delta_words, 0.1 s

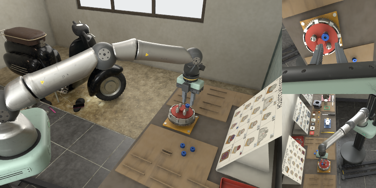R 201 592 811, 0 100 0, 78 0 -63, 28. Base. Camera 1506, -2 56 83, 100 3 0

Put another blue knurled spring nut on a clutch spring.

R left 9 up 6 near 34 ccw 25 B500500500
